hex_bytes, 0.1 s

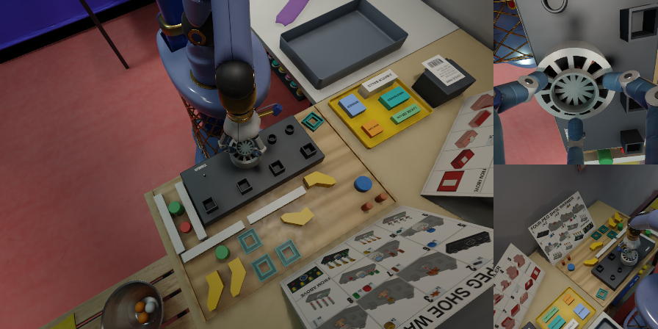R -41 598 319, 0 100 -1, -18 -1 -98, 63, tips 0 -40 147, 34 20 146, -34 19 146. Base. Camera 726, -6 92 40, 100 6 0

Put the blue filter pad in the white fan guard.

8C580F7AC7FE8037E38D28008008007FA7F3800800800800800800800
